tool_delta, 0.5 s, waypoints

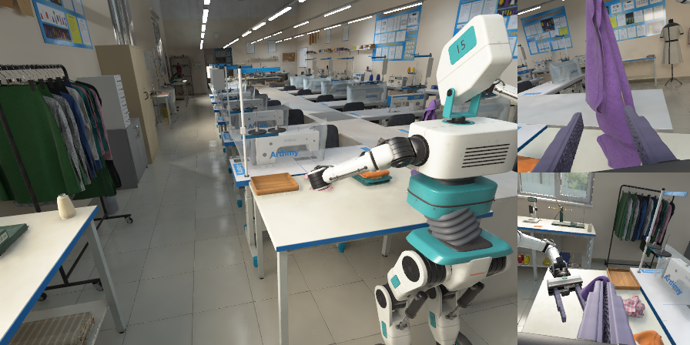R 880 238 1435, -96 28 -1, -1 0 100, 4. L 709 477 1368, 86 10 49, 50 1 -87, 61. Base. Camera 743, -2 37 93, 100 5 0

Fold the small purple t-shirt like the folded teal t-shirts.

R500500500500500500502 L484509538515502498490 B500500500
